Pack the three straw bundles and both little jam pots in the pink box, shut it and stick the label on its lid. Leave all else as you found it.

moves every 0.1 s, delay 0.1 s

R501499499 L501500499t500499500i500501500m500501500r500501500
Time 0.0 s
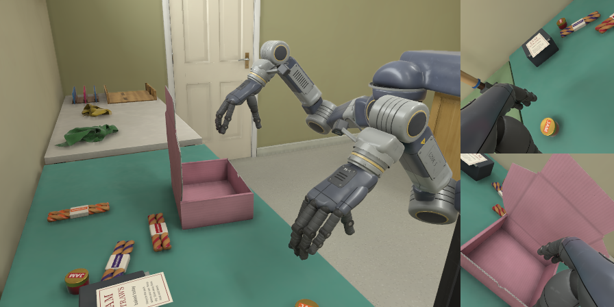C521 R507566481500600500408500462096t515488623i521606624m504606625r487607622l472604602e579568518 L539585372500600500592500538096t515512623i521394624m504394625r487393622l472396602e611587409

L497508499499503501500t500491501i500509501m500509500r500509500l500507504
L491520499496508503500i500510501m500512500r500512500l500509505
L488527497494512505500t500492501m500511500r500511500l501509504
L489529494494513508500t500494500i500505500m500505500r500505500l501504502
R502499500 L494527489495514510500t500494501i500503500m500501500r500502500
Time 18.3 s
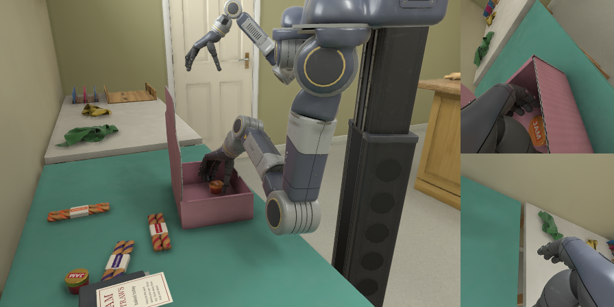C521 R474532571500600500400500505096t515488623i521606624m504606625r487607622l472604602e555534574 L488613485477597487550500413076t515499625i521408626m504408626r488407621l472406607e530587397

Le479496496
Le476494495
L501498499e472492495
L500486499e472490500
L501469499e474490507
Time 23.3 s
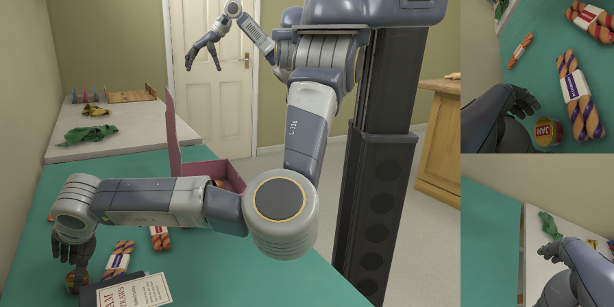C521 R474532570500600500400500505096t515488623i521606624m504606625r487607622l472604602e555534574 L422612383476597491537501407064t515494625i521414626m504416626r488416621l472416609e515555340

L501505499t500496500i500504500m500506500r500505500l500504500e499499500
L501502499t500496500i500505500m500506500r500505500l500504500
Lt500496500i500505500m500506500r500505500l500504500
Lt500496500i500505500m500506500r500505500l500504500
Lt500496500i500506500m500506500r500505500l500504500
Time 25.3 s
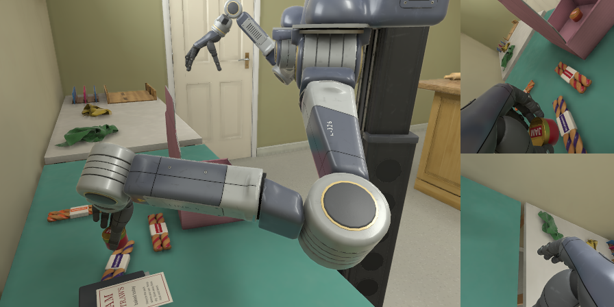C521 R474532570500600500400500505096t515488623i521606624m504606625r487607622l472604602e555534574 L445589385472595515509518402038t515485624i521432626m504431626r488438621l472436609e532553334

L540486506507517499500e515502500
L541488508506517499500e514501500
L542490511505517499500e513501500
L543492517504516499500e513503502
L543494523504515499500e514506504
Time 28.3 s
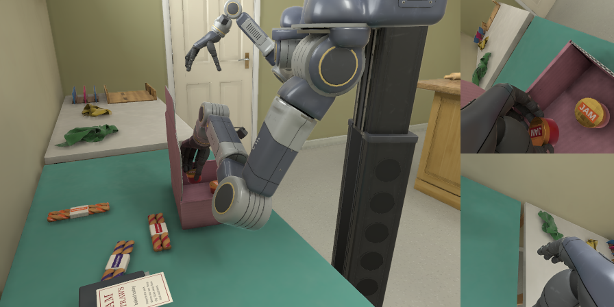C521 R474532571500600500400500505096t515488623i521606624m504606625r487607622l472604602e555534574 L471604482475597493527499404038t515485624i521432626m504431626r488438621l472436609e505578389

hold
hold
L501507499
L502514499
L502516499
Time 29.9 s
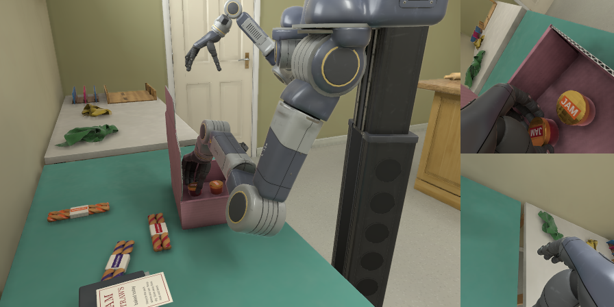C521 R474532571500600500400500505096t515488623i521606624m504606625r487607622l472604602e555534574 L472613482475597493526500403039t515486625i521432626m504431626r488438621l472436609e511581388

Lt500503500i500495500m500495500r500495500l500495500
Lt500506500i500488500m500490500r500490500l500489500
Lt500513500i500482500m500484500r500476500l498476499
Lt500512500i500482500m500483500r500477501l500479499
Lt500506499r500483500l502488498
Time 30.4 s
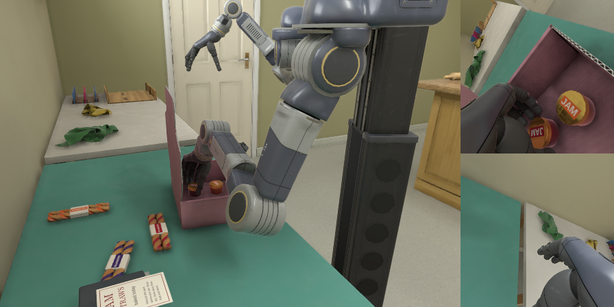C521 R474532571500600500400500505096t515488623i521606624m504606625r487607622l472604602e555534574 L472613482475597493526500403060t515493625i522418626m504419626r488424622l471421610e511581388

Ll502497499
L501490499t500499500l500497499
L501472499i499500499l500498500e484492502
L502460495500501500500l500498499e480490501
L505457487499502499500l500499500e483491498
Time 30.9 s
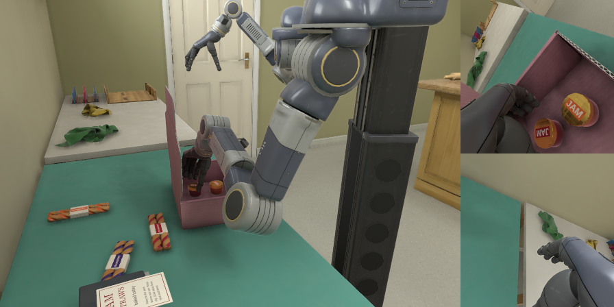C521 R474532571500600500400500505096t515488623i521606624m504606625r487607622l472604602e555534574 L472608482475597493526500403076t515499624i521408626m504408626r488407622l472407608e508580388

L511463475498504499500e493495491
L516474461497505498500e507501481
L519483453497506497500
L519488451496507497500
L518491450496506497500
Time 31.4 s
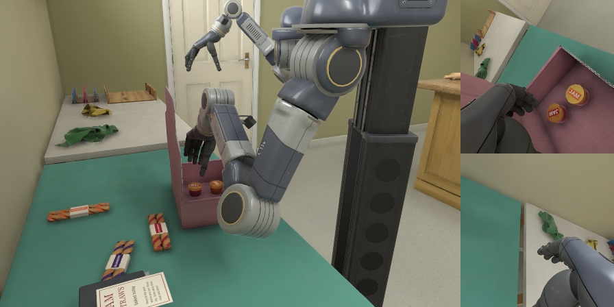C521 R474532571500600500400500505096t515488623i521606624m504606625r487607622l472604602e555534574 L478590467477597492518496402076t515499624i521408625m504408626r488407622l472406607e509579381

L518493449496505497500e531505479
L517495449495504497500e531503480
L516496448495503496500e532501481
L514497448496502496500e533498480
L512498447496500497500e531494476
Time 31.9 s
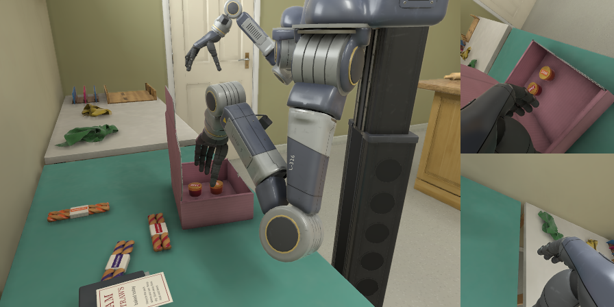C521 R474532571500600500400500505096t515488623i521606624m504606625r487607622l472604602e555534574 L488586439481597487509489401076t515499624i521408625m504408626r488407622l472406607e527582370

L509500447495498497500e527484464
L504502446495495496500e526475456
L498504446496491495500e528474462
L491505448497487495500e526483478
L483506454498485496500e517491490
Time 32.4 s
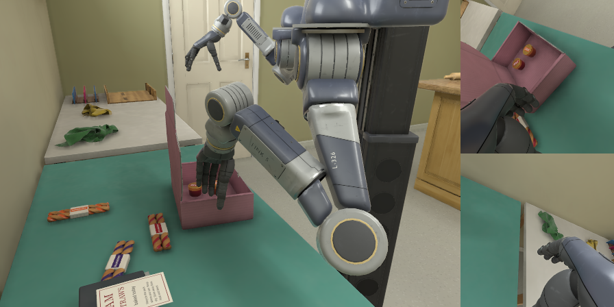C521 R474532571500600500400500505096t515488623i521606624m504606625r487607622l472604602e555534574 L491586410489597479515481403076t515499624i521408625m504408626r488407622l472406607e544572351

L476506460499483496500
L468506468501482496500
L461505475502483497500
L459503482503483498500
L460501490504483499500
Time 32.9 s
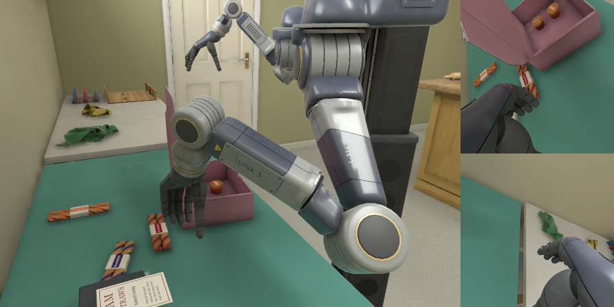C521 R474532571500600500400500505096t515488623i521606624m504606625r487607622l472604602e555534574 L477590389504598479543479412076t515499624i521408625m504408626r488407622l472406607e544569348

L464500496504483499500
L469499500504483500500
L473499503504483501500
L477500504504482502500
L480500505503482502500
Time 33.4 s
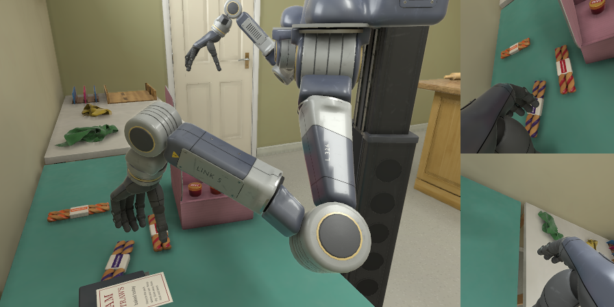C521 R474532570500600500400500505096t515488623i521606624m504606625r487607622l472604602e555534574 L458590387512599489569484429076t515499624i521408625m504408626r488407622l472406607e532569348

L482500505503483502500
L484500506503483502500
L485500506503483502500
L486501506503483503500
L487502506503483503500
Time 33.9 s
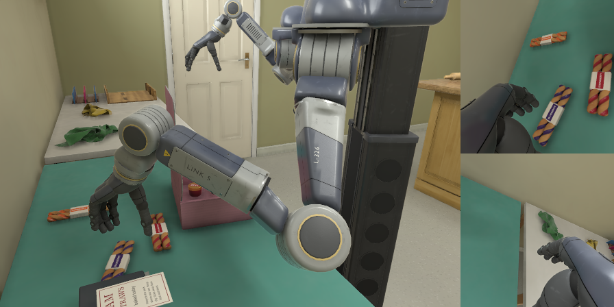C521 R474532571500600500400500505096t515488623i521606624m504606625r487607622l472604602e555534573 L447590391511599499589490456076t515499624i521408625m504408626r488407622l472406607e528572352

L488503507503483503500
L488505507502483503500
L489509507502482503500
L489513507502482503500
L491518506501485503500
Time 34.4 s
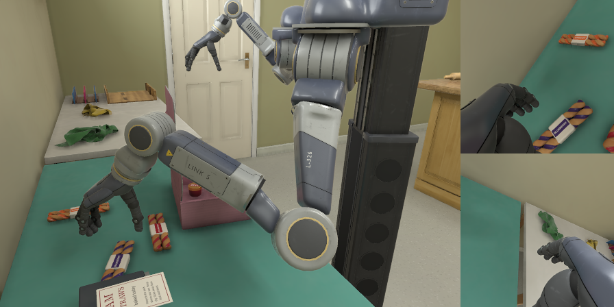C521 R474532571500600500400500505096t515488623i521606624m504606625r487607622l472604602e555534573 L439593395504600507599497488076t515499624i521408625m504408626r488407622l472406607e527576359

L494525505501489502500
L497522503501493502500
L499511501
hold
hold
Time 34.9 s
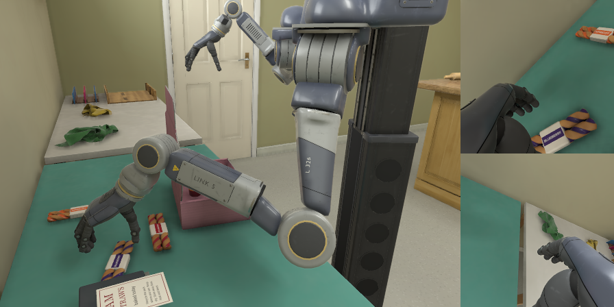C521 R474532571500600500400500505096t515488623i521606624m504606625r487607622l472604602e555534574 L435603398499600509600500506076t515499624i521408625m504408626r488407622l472406607e530581367

L501510498t500496500i500506501m500504500r500503500l500502501e503501500
L501521498t500495500r500504500
L501524498i500505500m500505500r500504500l500503501
L501521499500500500500t500496500i500503500m500505500r500504500l500504501
L501517499t500496500i500503500m500505500r500504500l500505501
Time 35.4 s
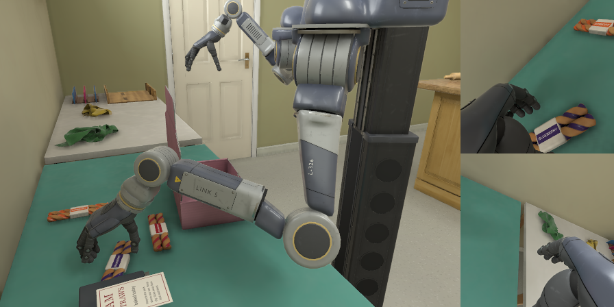C521 R474532571500600500400500505096t515488623i521606624m504606625r487607622l472604602e555534574 L435610397499600509600500506067t515495624i521413626m504412626r488411622l472408608e533583370

L501512499t500496500i500504500m500505500r500505500l500506500
L501508499t500496500i500504500m500505500r500505500l500506500
L500504499t500496500i500504500m500505500r500505500l500505500
L501501499t500496500i500504500m500506500r500505500l500506500
L501500499t500496500i501505500m500506500r500505500l500506500
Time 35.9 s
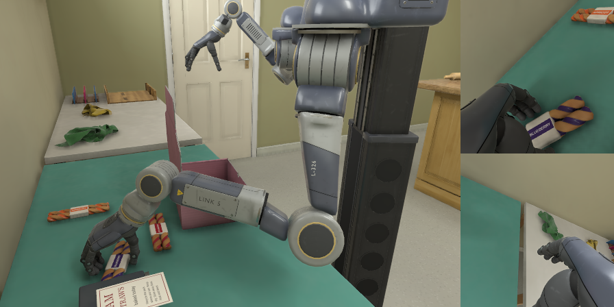C521 R474532571500600500400500505096t515488623i521606624m504606625r487607622l472604602e555534574 L435617397499600509600500506054t515489624i520419626m504420626r488418622l472418609e535584372

Lt500496500i501505500m500506500r500505500l500505500
Lt500496500i500506500m500506500r500505500l500506500
Lt500496500i500506500m500506500r500505500l500505500
Lt500495500i500506500m500506500r500505500l500505500
Lt500501500i500506500m500501499r500506500l500505500
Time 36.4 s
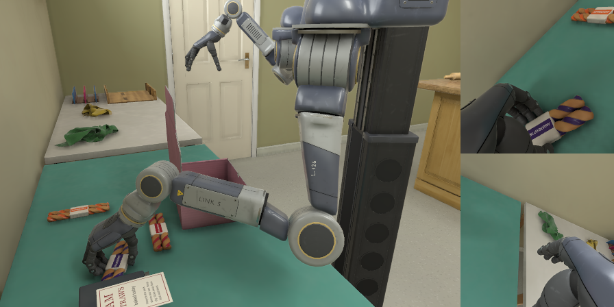C521 R474532571500600500400500505096t515488623i521606624m504606625r487607622l472604602e555534574 L435617397499600509600500506041t515484625i521428626m504429626r488426622l472427609e535584372

L501498499t500499500i500502500m500502499r500506500l500506500
L501491499t500494499i500502499m500503499r500507500
L501482499t500492499
L504472498500502499500i500502499m500503499r500501499l501502500e490493485
L510464497500504497500r500502499e487490480
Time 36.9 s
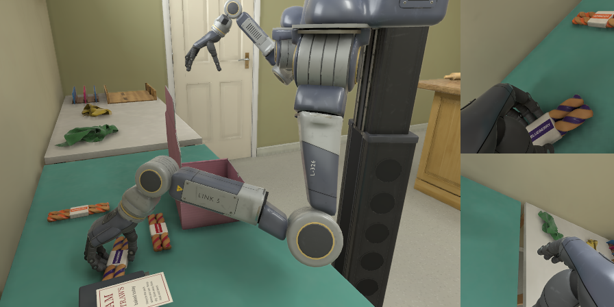C521 R474532571500600500400500505096t515488623i521606624m504606625r487607622l472604602e555534574 L435613397499600509600500506038t516484625i521431625m504432625r488433623l472434609e534583371

L519461496500508494500e488488478
L527463495500512492500r500501500e490487478
L531470493500514491500e494488479
L533477494499515491500
L534483495499516491500
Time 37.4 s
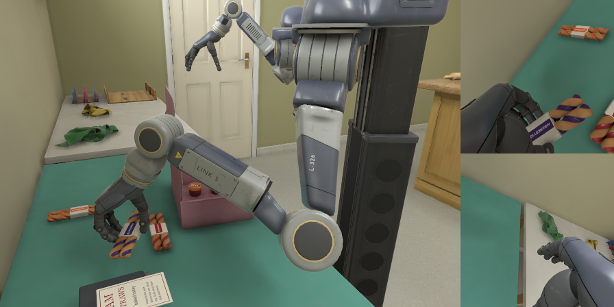C521 R474532571500600500400500505096t515488623i521606624m504606625r487607622l472604602e555534574 L447594395512599507599489489037t516483624i521431625m504432625r487433622l473436609e530577360

L536488497498516491500
L537493498498516492500t498494499
L538497499498516493500
L540500502498517493500e514497493
L541502506497517494500e516492485
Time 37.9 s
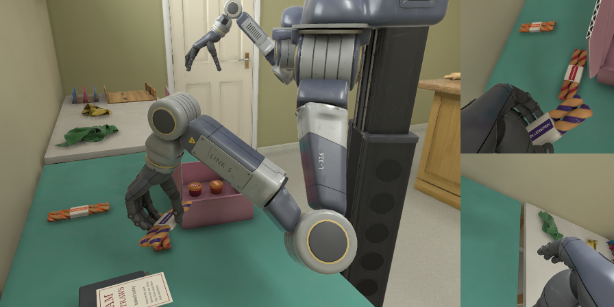C521 R474532571500600500400500505096t515488623i521606624m504606625r487607622l472604602e555534574 L467588394527596498589474461037t515483624i521431625m504432625r487433622l473436609e533575356

L543506512498517496500e520486479
L544509518499516497500e522483477
L542509526499514498500e515489486
L537507535501512500500e504490489
L528503542503510502500e490497497
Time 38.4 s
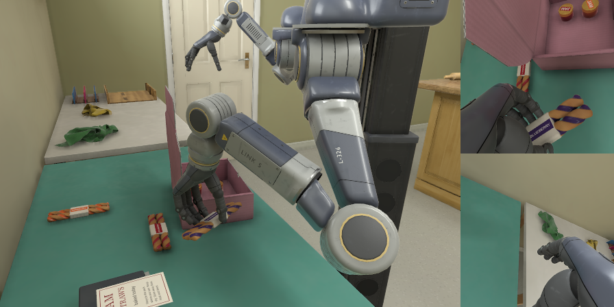C521 R474532570500600500400500505096t515488623i521606624m504606625r487607622l472604602e555534574 L490592402531594484571466438037t515483624i521431625m504432625r487433622l473436609e543569347

L519500546504509503500
L510497549505510504500
L502494550507511505500
L494492549508512505500
L489490546508513505500
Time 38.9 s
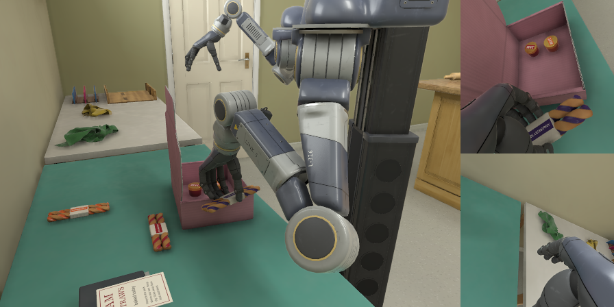C521 R474532571500600500400500505096t515488623i521606624m504606625r487607622l472604602e555534574 L498591428521597486558476422037t515483624i521431625m504432625r487433622l473436609e531573354

L486491543508514505500
L483493540509515505500
L481498537509515504500e479501519
L481505533509514503500
L487514523507510502500
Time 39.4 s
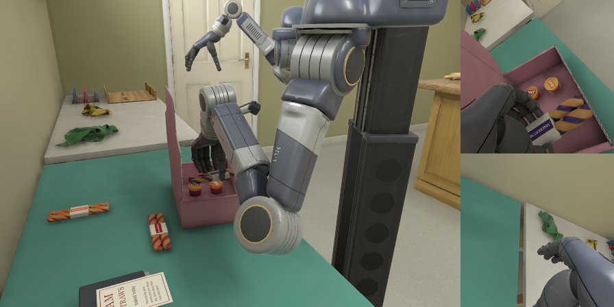C521 R474532571500600500400500505096t515488623i521606624m504606625r487607622l472604602e555534574 L489588453511599497536493407037t515483624i521431625m504432625r487433622l473436609e514577368

L492520511504506502500
L497514503
L499504499
hold
hold
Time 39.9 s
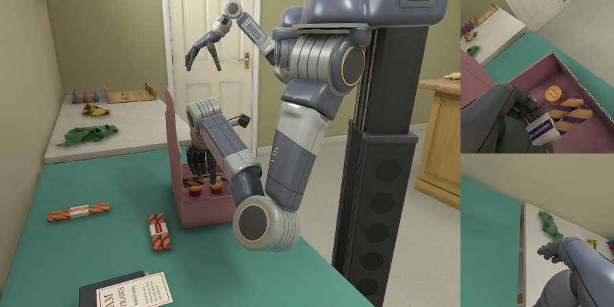C521 R474532571500600500400500505096t515488623i521606624m504606625r487607622l472604602e555534574 L485595460509600502526500403037t515483624i521431625m504432625r487433622l473436609e514578370

L501511500
L501523500
L502528499
L502529498
L501527499
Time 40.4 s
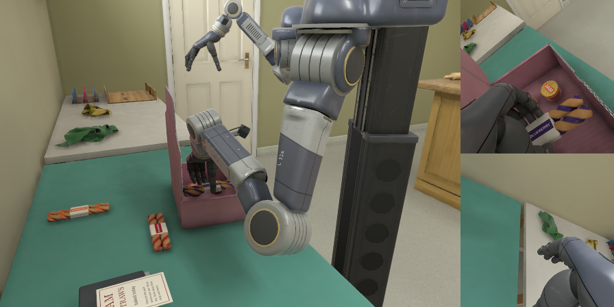C521 R474532571500600500400500505096t515488623i521606624m504606625r487607622l472604602e555534574 L485603460509600502526500403037t515483624i521431625m504432625r487433622l473436609e520580371

L501523499
L501517499
L501511499
L500506499
L501503499
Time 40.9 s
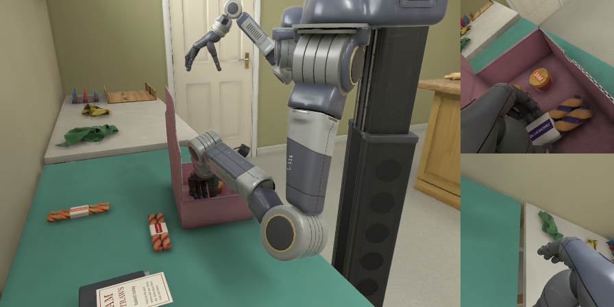C521 R474532571500600500400500505096t515488623i521606624m504606625r487607622l472604602e555534574 L485615460509600502526500403037t515483624i521431625m504432625r487433622l473436609e526582371

Lr500502499
hold
L500499499
hold
Lt499496500i500501500m500501500r500501500
